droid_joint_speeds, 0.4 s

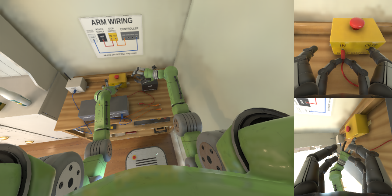R joints 1 -15 88 25 87 -83 129, 618 1 219, 41 83 -38, -13 -36 -93, 27, tips 18 -21 146, 18 21 147, -18 21 146, -18 -22 147. L joints 3 -18 58 56 20 -51 96, 669 210 64, 79 -3 -61, -4 -100 0, 126, tips 18 72 145, 18 -72 144, -18 -9 147, -18 10 147. Torso joints 700. Base. Camera 100 -9 733, 53 -7 -84, -14 -99 0

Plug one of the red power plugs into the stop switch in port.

[0.00, 0.02, -0.01, -0.01, 0.00, 0.00, 0.00, 0.79, 0.000, 0.000, 0.000, 0.000, 0.000, 0.000, 0.000, 0.000, 0.000, 0.000, 0.000, 0.000, 0.00, 0.07, -0.03, -0.06, 0.00, 0.02, -0.01, 0.00, 0.000, 0.005, -0.001, 0.000, -0.006, -0.002, 0.000, 0.000, 0.000, 0.000, 0.000, 0.000, 0.000, 0.000, 0.000, 0.000]
